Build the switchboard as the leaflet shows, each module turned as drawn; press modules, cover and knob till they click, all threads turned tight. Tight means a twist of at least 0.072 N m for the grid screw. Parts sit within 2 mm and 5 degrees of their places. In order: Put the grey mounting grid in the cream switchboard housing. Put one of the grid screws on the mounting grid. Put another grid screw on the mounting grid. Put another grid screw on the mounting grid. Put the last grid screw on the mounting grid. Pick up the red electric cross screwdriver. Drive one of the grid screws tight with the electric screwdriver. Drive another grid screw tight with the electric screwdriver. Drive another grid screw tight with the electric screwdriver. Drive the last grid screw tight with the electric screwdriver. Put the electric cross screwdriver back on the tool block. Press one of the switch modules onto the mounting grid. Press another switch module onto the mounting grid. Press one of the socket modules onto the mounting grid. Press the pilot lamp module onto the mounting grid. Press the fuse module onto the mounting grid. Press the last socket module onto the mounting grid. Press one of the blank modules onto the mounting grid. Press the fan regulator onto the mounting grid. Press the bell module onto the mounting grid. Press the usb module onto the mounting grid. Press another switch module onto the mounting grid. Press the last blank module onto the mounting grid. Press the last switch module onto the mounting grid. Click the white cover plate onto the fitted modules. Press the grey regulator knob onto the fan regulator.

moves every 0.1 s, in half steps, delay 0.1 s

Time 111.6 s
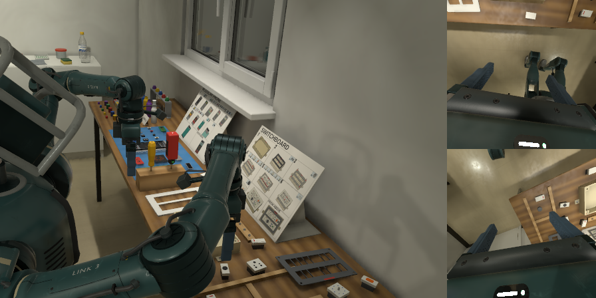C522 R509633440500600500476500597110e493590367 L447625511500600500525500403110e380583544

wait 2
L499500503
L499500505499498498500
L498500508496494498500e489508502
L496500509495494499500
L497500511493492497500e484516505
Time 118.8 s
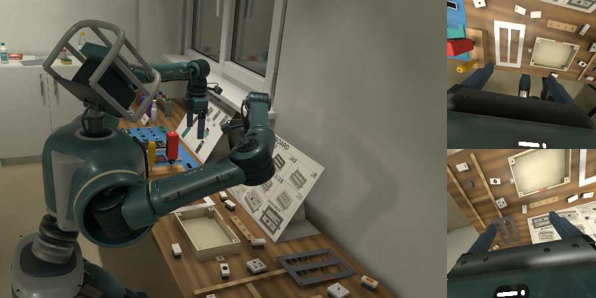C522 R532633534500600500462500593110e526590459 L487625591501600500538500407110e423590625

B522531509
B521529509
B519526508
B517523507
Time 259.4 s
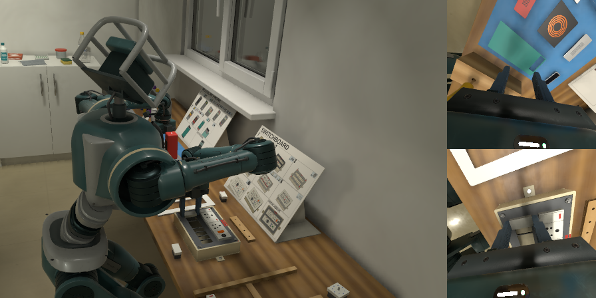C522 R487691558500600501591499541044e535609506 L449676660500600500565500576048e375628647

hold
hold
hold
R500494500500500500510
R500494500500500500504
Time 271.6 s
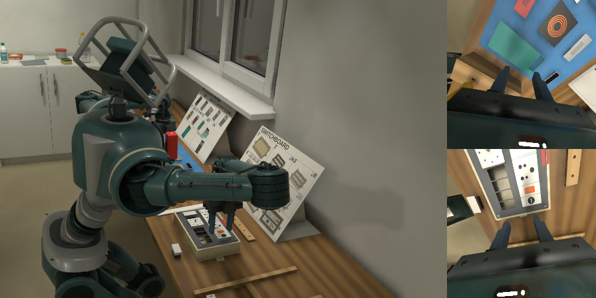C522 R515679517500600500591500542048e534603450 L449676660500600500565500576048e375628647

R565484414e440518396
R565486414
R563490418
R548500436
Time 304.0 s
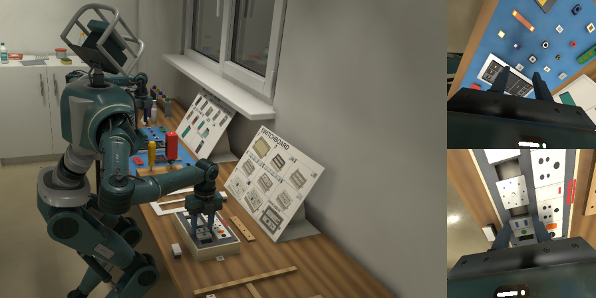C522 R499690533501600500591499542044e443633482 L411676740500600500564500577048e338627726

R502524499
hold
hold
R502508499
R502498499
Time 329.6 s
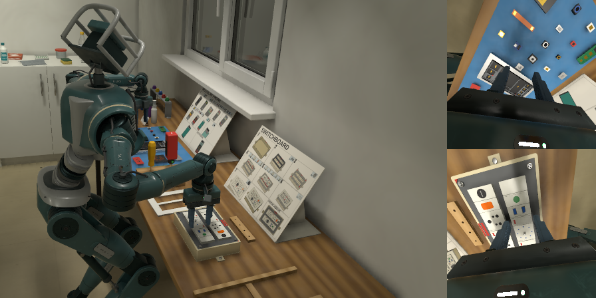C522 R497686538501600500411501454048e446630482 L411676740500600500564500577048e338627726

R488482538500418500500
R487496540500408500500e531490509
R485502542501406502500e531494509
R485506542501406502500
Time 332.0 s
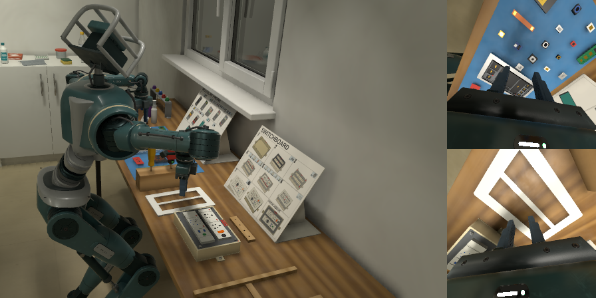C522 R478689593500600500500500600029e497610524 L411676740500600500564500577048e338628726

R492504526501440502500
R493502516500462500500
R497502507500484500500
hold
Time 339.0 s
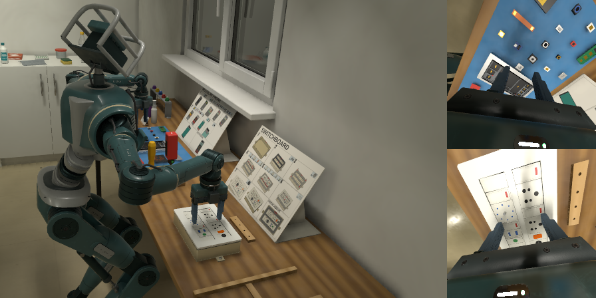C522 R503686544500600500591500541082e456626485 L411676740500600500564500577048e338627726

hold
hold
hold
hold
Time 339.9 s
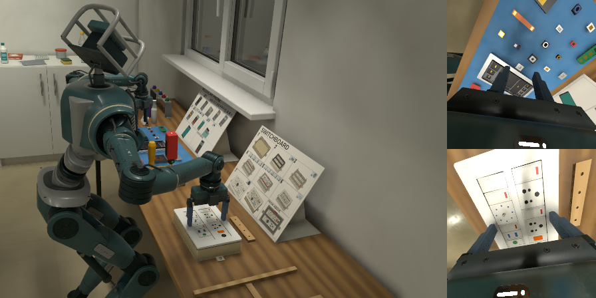C522 R503688544500600500591500541110e456626485 L411676740500600500564500577048e338627726

R500510500
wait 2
R497508499
hold
R496506498
R495506499
hold
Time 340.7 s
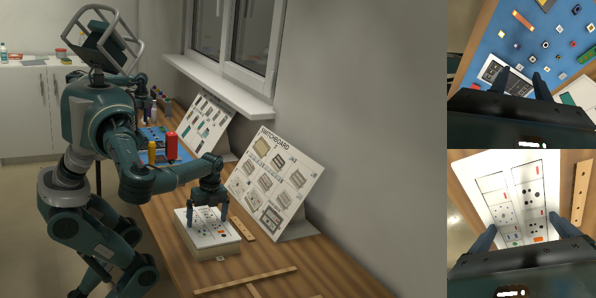C522 R503689544501600500591499541110e456626485 L411676740500600500564500577048e338627726

R496508498
R499504498
hold
R499504498498500501500
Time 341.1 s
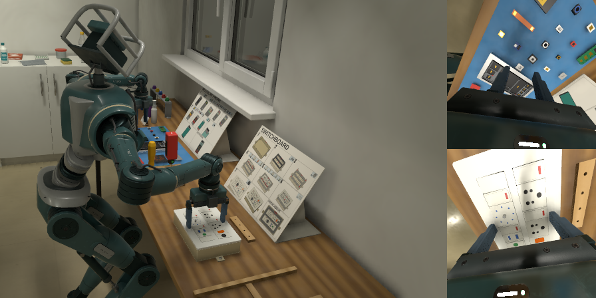C522 R502689544500600500591499542110e455626485 L411676740500600500564500577048e338627726

hold
hold
R502500499
R503500501
R503508501
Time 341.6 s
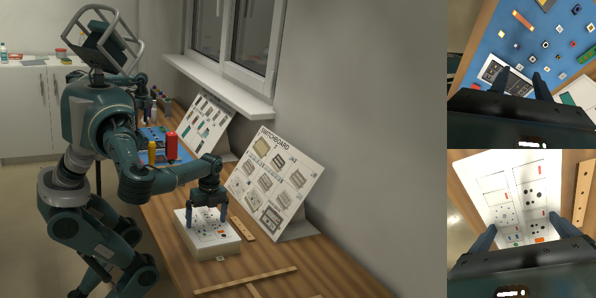C522 R502689544500600500591500542110e455626485 L411676740500600500564500577048e338627726

R503518501
R502526499
R502532499
R502532499
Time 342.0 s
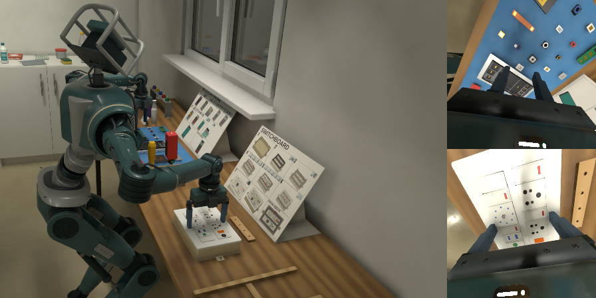C522 R502690544501600500591499542109e456626485 L411676740500600500564500577048e338627726

hold
R502524499
R502516499
R503508501
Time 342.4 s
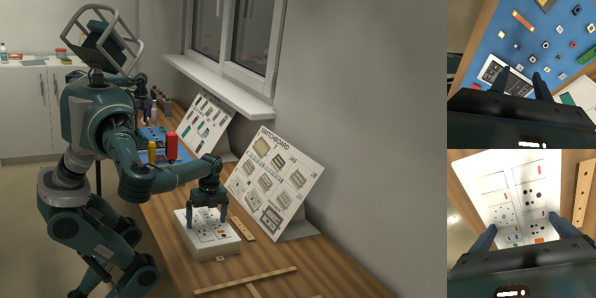C522 R502690544501600500591499542109e456626485 L411676740500600500564500577048e338627726

R503502501
hold
R503502501
hold
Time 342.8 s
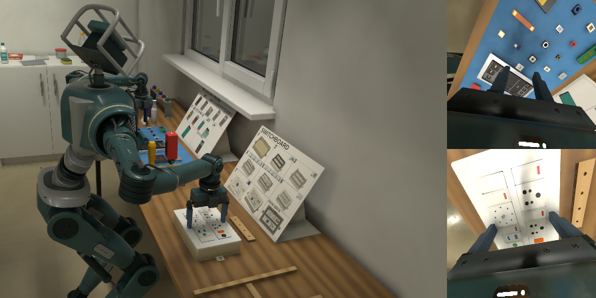C522 R503690544500600500591500542110e456626485 L411676740500600500564500577048e338628726

hold
R502480499
R501462495500502500495
R508464474500516500500
R517476448500532500487
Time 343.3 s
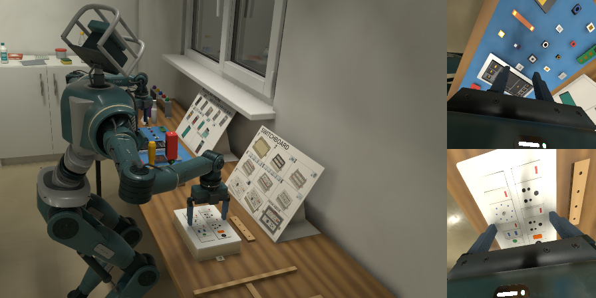C522 R503685543500600500591500541109e455626485 L411676740500600500564500577048e338627726

R522492428500540500500
R523504418500546500491
R528510411500552500500
R530512403498558501490
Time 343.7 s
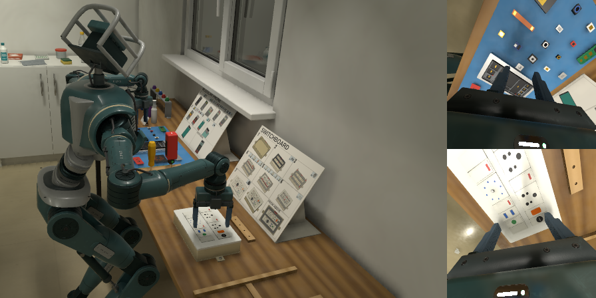C522 R507683529500600500599500513088e447629482 L411676740500600500564500577048e338627726

R531514400498558501500e482510497
R532514399499558498490e487510498
R532516399499558498500e496508500
R531516400498560501490
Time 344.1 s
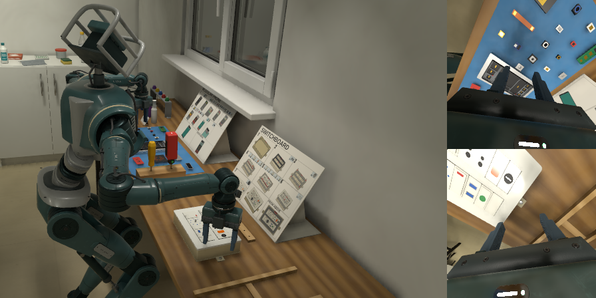C522 R514686507500600500595500469069e443631481 L411676740500600500564500577048e338628726

R531514400498560501500
R531514400497558499490
R534514400499556498500e527494507
R532514406499554498495
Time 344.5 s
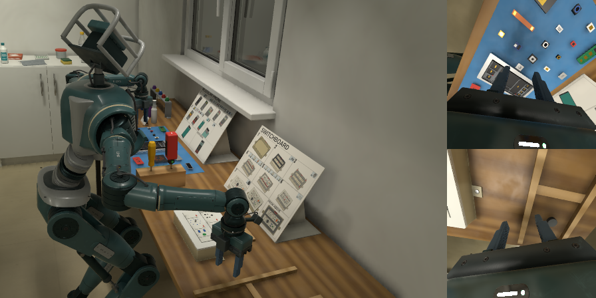C522 R521689484499600500571501430051e446629482 L411676740500600500564500577048e338627726

R525510425497544499500
R517506448497530499500
R511504475497516499500
R505502492
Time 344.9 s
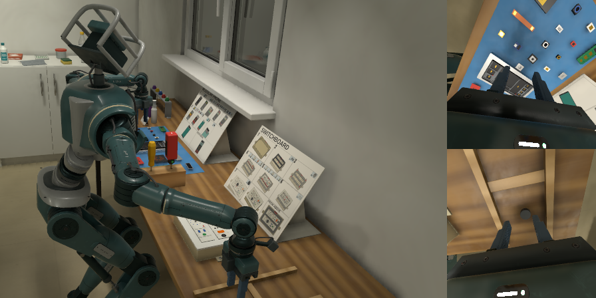C522 R526691467500600501544501410046e453627484 L411676740500600500564500577048e338628726

hold
hold
R501514502
R500530500502500499497
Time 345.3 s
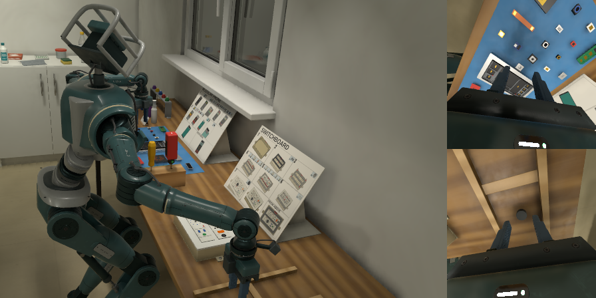C522 R527692466500600500542500409046e454627484 L411676740500600500564500577048e338628726

R502536499
R502534499500500500495
R500526500
R500520500
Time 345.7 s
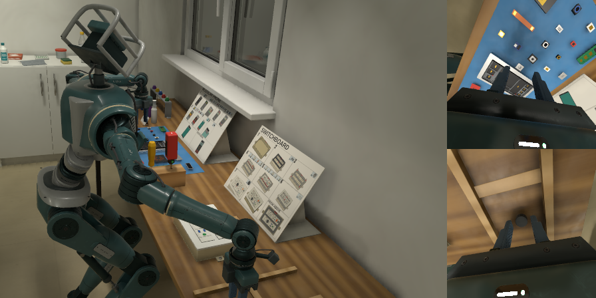C522 R527699466500600500542500409038e456626485 L411676740500600500564500577048e338628726

R500512500
hold
hold
R500500500500500500476
R500500500
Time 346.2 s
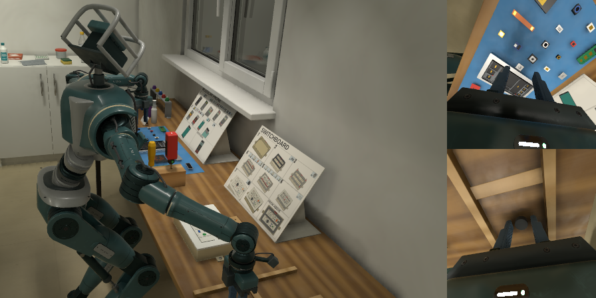C522 R527701466500600500542500409038e457626485 L411676740500600500564500577048e338628726

hold
hold
hold
hold
R500488500
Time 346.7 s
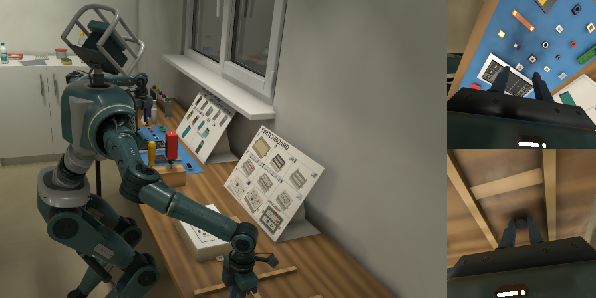C522 R527701466500600500542500409025e457626485 L411676740500600500564500577048e338628726

R499476505
R490472527
R479470550
R472472566
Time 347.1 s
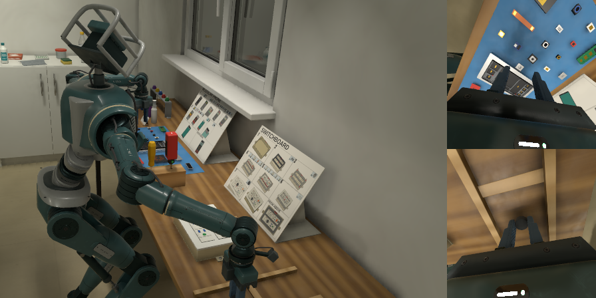C522 R526697469500600500542500409025e454626484 L411676740500600500564500577048e338628726

R470474574
R466474583
R462472593e464514494
R460472596
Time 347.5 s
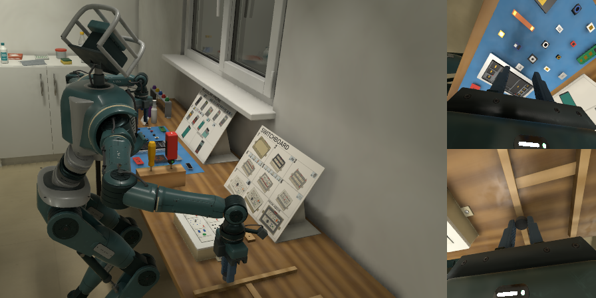C522 R519691485500600500542500409025e444628481 L411676740500600500564500577048e338628726

R460474596
R460474596
R460474596e497502499
R460474596e505506501
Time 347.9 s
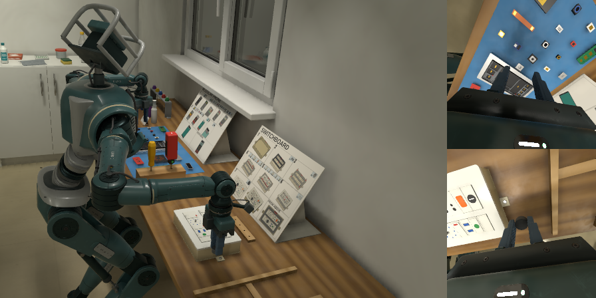C522 R511684506501600500542499409025e439630481 L411676740500600500564500577048e338627726

R460474596e515498502
R461474598e525492503
R461480598e537492508
R462494595
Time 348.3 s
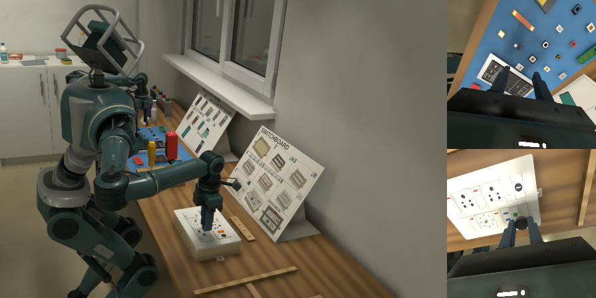C522 R502679527501600500541499409025e442630481 L411676740500600500564500577048e338628726

R465510589
R475528559501498502500
R488538526
R497526507
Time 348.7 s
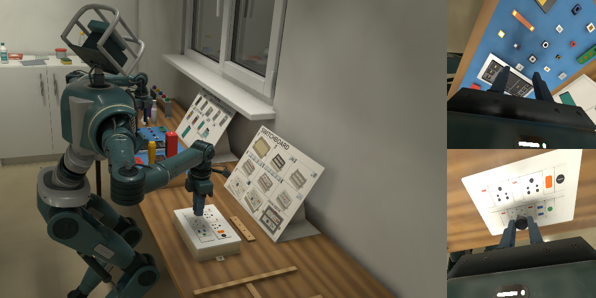C522 R494680545500600500542500409025e451626483 L411676740500600500564500577048e338627726

R501508502
hold
hold
R499508498
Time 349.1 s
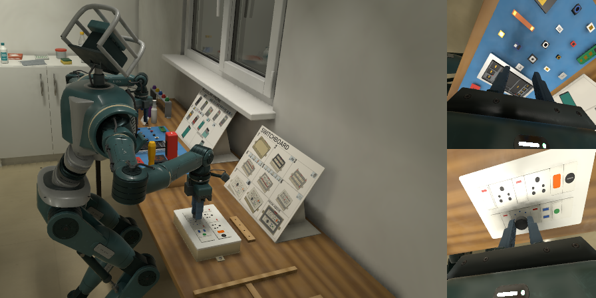C522 R494684546500600500542500409025e452626483 L411676740500600500564500577048e338627726

R497516499
R500516500
R501512502
hold
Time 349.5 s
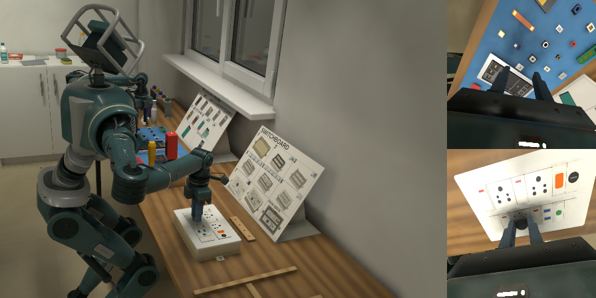C522 R494686546500600500542500409025e452626483 L411676740500600500564500577048e338627726

R500504500500502500500
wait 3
R498502501
hold
R498502501
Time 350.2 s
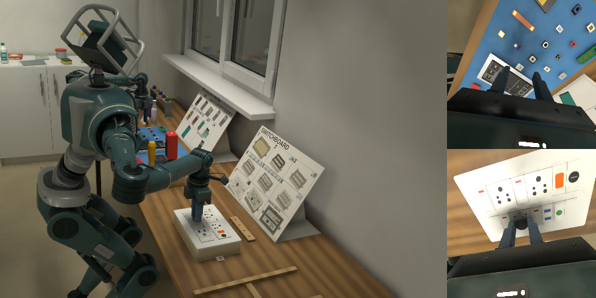C522 R494687546500600500542500409025e452625483 L411676740500600500564500577048e338627726

R500502500
R502502499
R502502499
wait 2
R502508499
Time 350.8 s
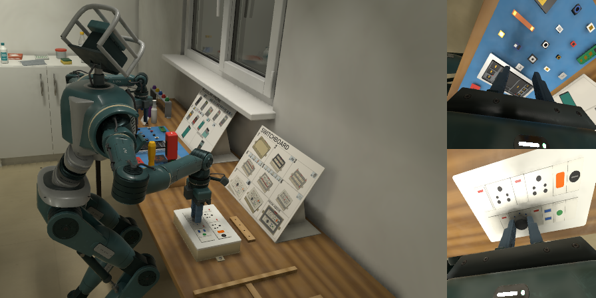C522 R494687546500600500542500409025e452625483 L411676740500600500564500577048e338627726

R502518499
R502520499
R502520499
R502522499
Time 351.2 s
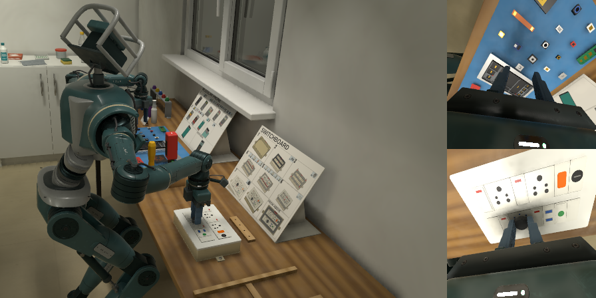C522 R494688546500600500542500409025e452625483 L411676740500600500564500577048e338627726

hold
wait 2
R502508499
R502498499
R502496499
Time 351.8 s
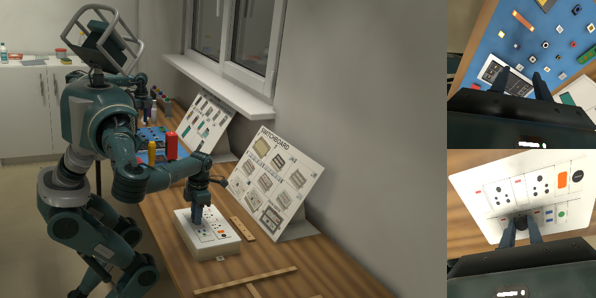C522 R494689546500600500542500409025e452625483 L411676740500600500564500577048e338628726

hold
hold
R502496499500500500510
R502496499500500500509
hold
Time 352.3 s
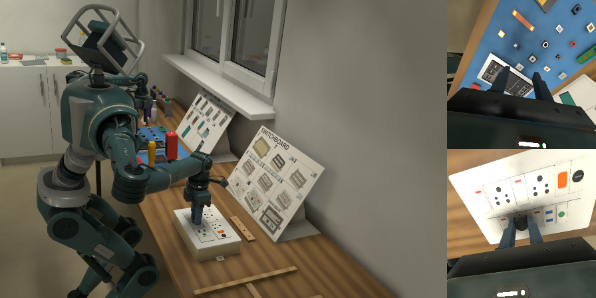C522 R494689546500600500542500409028e452625483 L411676740500600500564500577048e338628726

hold
R498492501
R498478501
R495466491500500500512e484512496
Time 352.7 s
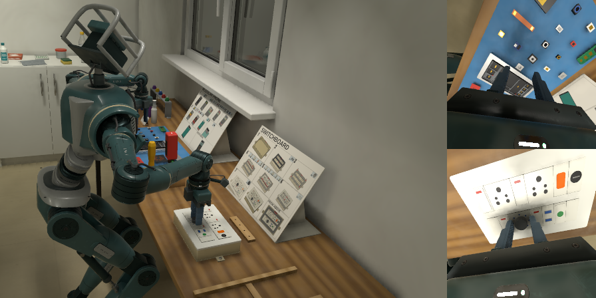C522 R494688546500600500542500409034e452625483 L411676740500600500564500577048e338627726

R485460479e464520491
R473458467500498500525
R468460459
R464462452498500501527
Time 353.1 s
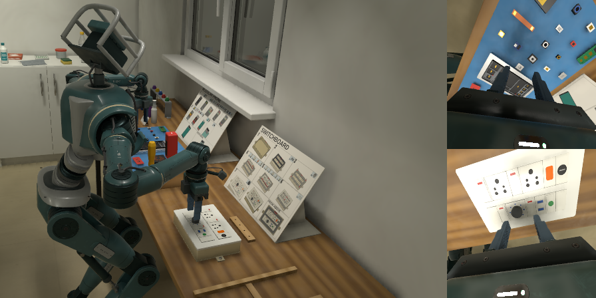C522 R491679541500600500542500409054e444629482 L411676740500600500564500577048e338627726

R460460445e422510491
R458456441500500500531e411490493
R457456440e410470498
R462464448499500503522e427466502
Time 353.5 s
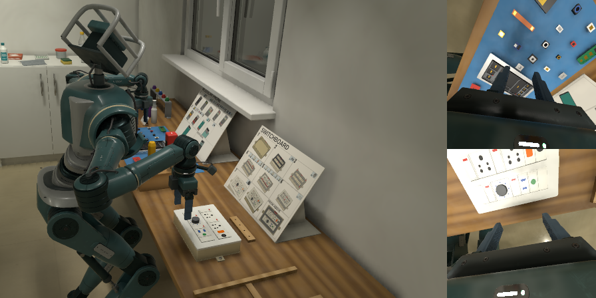C522 R482670529501600500542500409088e427631480 L411676740500600500564500577048e338628726

R473474463e445470502
R484484477e467480503
Re487492501
hold
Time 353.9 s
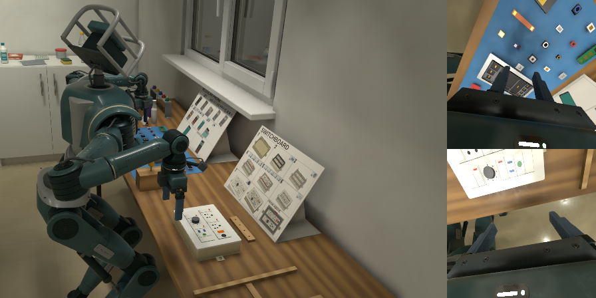C522 R475664521500600500542500409110e414625481 L411676740500600500564500577048e338628726

hold
hold
hold
hold
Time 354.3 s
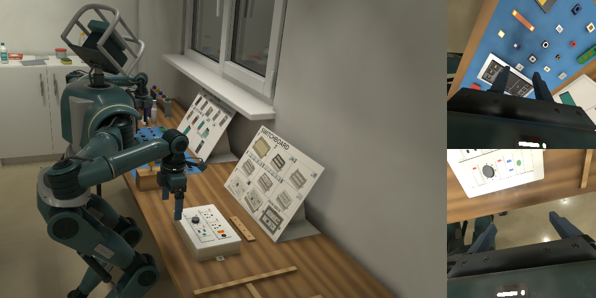C522 R475664521499600500542500409110e413624481 L411676740500600500564500577048e338627726

hold
hold
hold
hold
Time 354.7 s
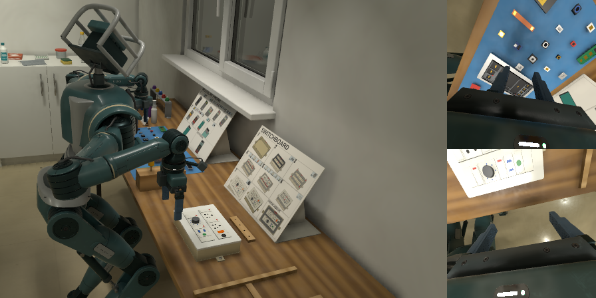C522 R475664521499600500542500409110e413624481 L411676740500600500564500577048e338627726

hold
hold
hold
hold
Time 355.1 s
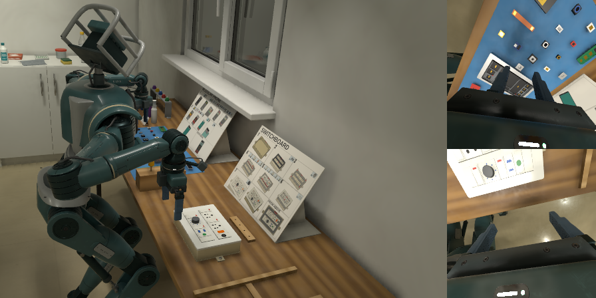C522 R475664521499600500542500409110e413624481 L411676740500600500564500577048e338627726

done
